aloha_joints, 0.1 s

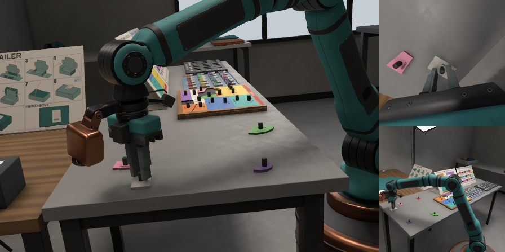R joints -45 24 83 0 73 -15, 642 580 24, 0 0 -100, -87 50 0, 22. Camera 378 1248 331, 21 -93 -30, -98 -19 -9
[-0.786, 0.413, 1.449, -0.004, 1.279, -0.264, 0.20]

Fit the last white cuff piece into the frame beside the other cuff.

[-0.786, 0.414, 1.453, -0.004, 1.273, -0.264, 0.20]
